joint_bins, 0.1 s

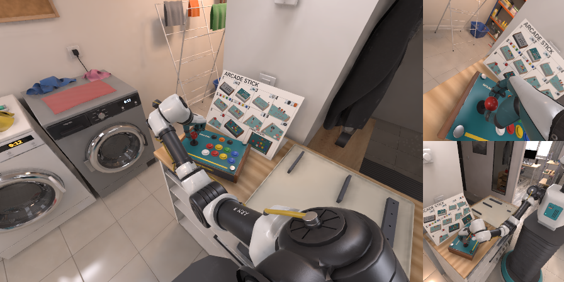R joints 40 3 81 -32 -101 55, 563 -346 113, 0 0 -100, 37 -93 0, 32, tips 16 24 124, 24 71 126, 7 71 126, -10 42 56, -22 41 51. Torso joints 364. Base. Head -38 42. Camera 72 -54 611, 57 -46 -69, -61 -79 2

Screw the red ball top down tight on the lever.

122 137 142 156 134 99 115 128 127 128 128 130 128 128 129 128 128 128 130 128 127 131 128 128 128 128 128 128
